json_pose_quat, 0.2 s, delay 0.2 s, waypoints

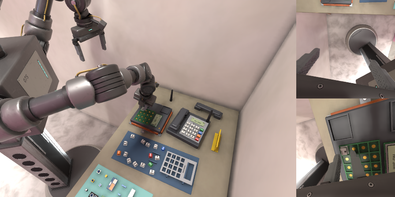R 574 -9 69, -11 19 -98, 78 -59 -20, 22. L 375 71 394, 0 0 -100, -76 -65 0, 110. Base. Camera 495 -614 754, 12 69 -71, 98 -19 -1
{"right": {"position": [0.574, -0.009, 0.069], "rotation": [0.111, -0.891, -0.440, 0.006], "gripper": 0.022}, "left": {"position": [0.375, 0.071, 0.394], "rotation": [0.001, -0.909, 0.417, 0.001], "gripper": 0.110}, "base": [0.000, 0.000, 0.000]}

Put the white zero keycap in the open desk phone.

{"right": {"position": [0.555, -0.112, 0.070], "rotation": [0.072, -0.890, -0.451, 0.006]}, "left": {"position": [0.375, 0.070, 0.394], "rotation": [0.001, -0.911, 0.413, 0.001]}}
